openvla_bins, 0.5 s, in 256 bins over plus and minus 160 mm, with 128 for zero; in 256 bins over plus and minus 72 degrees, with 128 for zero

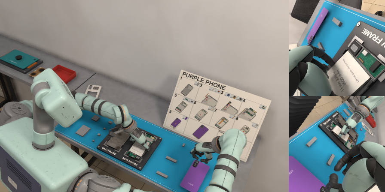R 220 258 1143, -5 76 65, -85 -37 37, 1, tips 15 29 91, 15 50 92, 6 36 62. L -21 234 1303, 2 63 77, -87 -37 33, 40, tips 12 -3 99, 13 -74 98, 5 -37 53. Base. Camera 1053, 4 -75 -66

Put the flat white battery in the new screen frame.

128 128 128 128 128 128 4 128 128 128 128 128 128 128 128 128 129 128 128 126 128 128 77 128 128 128 128 128 128 128 128 128 128 128 128
